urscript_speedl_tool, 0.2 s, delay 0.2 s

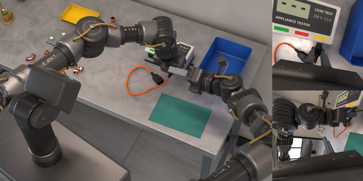R 68 1179 918, -78 28 55, 46 86 23, 36. L 68 1351 1062, 14 96 25, 88 0 -47, 19. Camera 1400, -4 81 58, 100 5 0

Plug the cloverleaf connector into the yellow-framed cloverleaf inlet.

speedl(in_tool([0.000, 0.000, 0.000, 0.00, 0.00, 0.00]), a=5) # right
rq_move(171) # right
speedl(in_tool([0.025, -0.004, 0.007, 0.00, 0.02, 0.00]), a=5) # left
rq_move(255) # left
